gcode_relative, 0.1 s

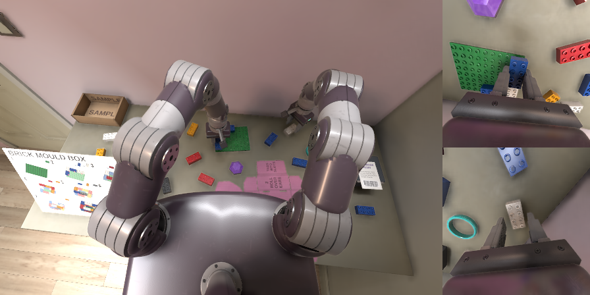R 526 -335 45, 0 0 -100, 84 55 0, 46. L 443 11 47, 0 0 -100, -6 100 0, 30. Base. Head 0 63. Camera 7 -2 847, 45 0 -89, 0 -100 0

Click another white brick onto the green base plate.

T1 G91 G1 X0.6 Y-0.3 Z-6.4
T2 G91 G1 X0.8 Y-0.3 Z-3.6 A0.0 B0.0 C0.0 S20.3
